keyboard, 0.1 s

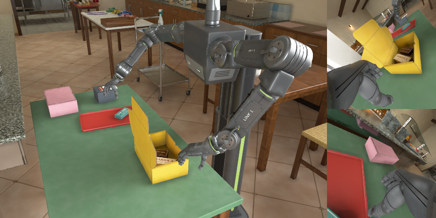R -316 691 1505, 0 100 0, -92 0 40, 66, tips 13 0 105, 18 79 106, 3 78 105, -10 79 102, -23 79 90. L 101 644 809, -16 99 7, 90 17 -40, 52, tips 13 -7 105, 18 -72 105, 3 -72 105, -10 -73 102, -23 -75 92. Base. Camera 796, 0 46 89, 100 0 0

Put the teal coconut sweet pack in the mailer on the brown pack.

R> x1 B -1 2 0.0
